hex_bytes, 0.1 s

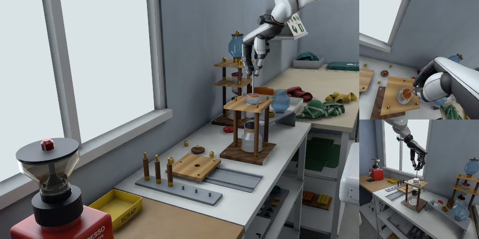R 278 244 1308, -1 100 5, -52 -5 85, 0, tips 21 56 177, 34 76 178, 8 77 178, -15 61 80, -31 59 72. Base. Camera 593, -1 31 95, 100 5 0

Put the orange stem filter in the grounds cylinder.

803800850800800800FFF800800800800800800800800800800800800800800800800800800
